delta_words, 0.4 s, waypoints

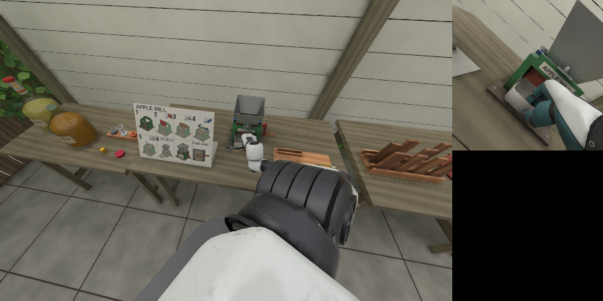R 110 695 582, -1 95 30, -4 -30 95, 0, tips 15 41 123, 21 53 125, 4 51 124, -12 49 121, -27 49 109. Base. Head -50 51. Camera 1495, 0 79 62, 100 -1 0

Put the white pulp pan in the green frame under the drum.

R up 1 away 2 cw 1t499533482i498469481m501491495r500497498l500498499 B500500500 E500500
